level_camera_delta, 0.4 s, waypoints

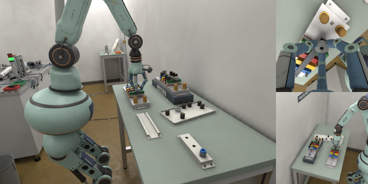R -15 303 859, 1 100 -1, -94 1 -33, 23, tips 0 -20 146, 16 9 146, -17 10 146. Base. Camera 390, -2 35 94, 100 4 0

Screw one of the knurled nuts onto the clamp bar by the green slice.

R500500500500495500507t500496500i503503501m497502500 B500500500
